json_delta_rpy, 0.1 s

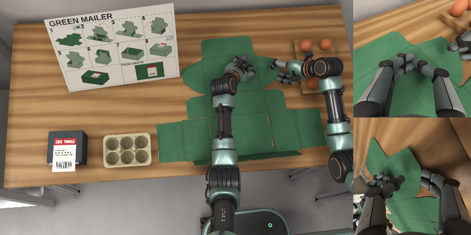R 699 -106 28, 35 43 -83, -50 -66 -56, 32, tips 0 -24 145, 12 25 147, -12 25 146. L 747 -1 25, 59 -54 -61, -68 -73 -1, 0, tips 0 7 144, 12 -2 146, -12 -2 145. Base. Camera 178 330 1322, 29 -3 -96, -12 -99 0

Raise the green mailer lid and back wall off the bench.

{"right": {"position": {"x": -0.8, "y": 0.9, "z": 3.3}, "rotation": {"roll": -0.2, "pitch": -2.1, "yaw": 0.4}, "grip": 0.24}}
